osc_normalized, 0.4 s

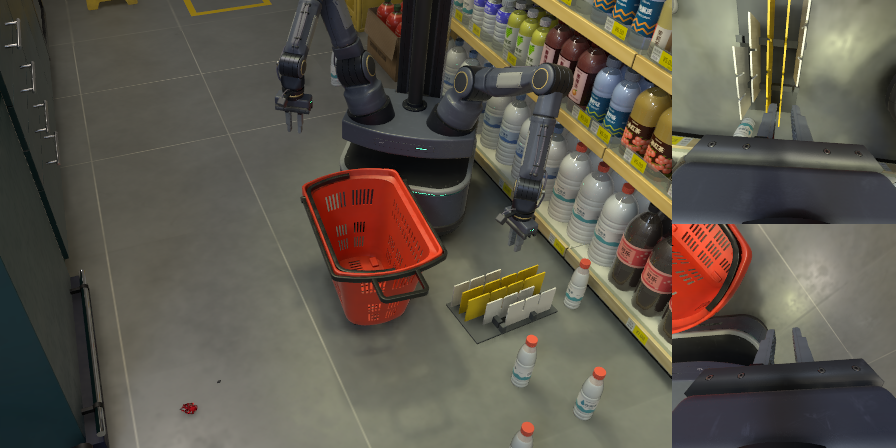R 321 -340 485, 0 0 -100, 0 -100 0, 24. L 434 407 244, 0 0 -100, -77 -64 0, 20. Base. Camera 2052 240 1664, -73 -19 -66, -25 97 0

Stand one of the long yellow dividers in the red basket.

[0.000, 0.000, 0.000, 0.000, 0.000, 0.000, 0.57, 0.046, -0.041, -0.223, 0.000, 0.000, 0.000, 0.63, 0.000, 0.000, 0.000]
